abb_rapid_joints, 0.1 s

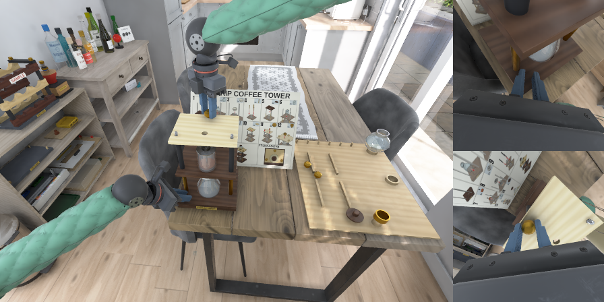R joints 123 22 -124 103 117 -66 118, 740 -8 293, 0 -1 -100, -78 -62 0, 27. L joints 27 47 -48 128 47 -58 7, 623 86 43, 41 -59 -70, -82 -58 0, 16. Torso joints 645. Base. Camera 144 -6 652, 75 -7 -66, -9 -100 0
T_ROB_R: MoveAbsJ [122.9,22.0,-124.2,103.1,117.0,-65.9,117.6], vmax, fine, tool0;
T_ROB_R: g_MoveTo 27.1;
T_ROB_L: MoveAbsJ [26.8,47.4,-48.1,128.4,47.1,-57.6,7.0], vmax, fine, tool0;
T_ROB_L: g_MoveTo 15.9;
Set_torso [644.6];
Set_base [0.0,0.0,0.0];

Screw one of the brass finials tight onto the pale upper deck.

T_ROB_R: MoveAbsJ [126.1,19.8,-128.5,103.2,120.5,-62.5,143.6], vmax, fine, tool0;
T_ROB_R: g_MoveTo 21.1;
T_ROB_L: MoveAbsJ [26.8,47.2,-48.4,128.0,47.1,-58.0,6.9], vmax, fine, tool0;
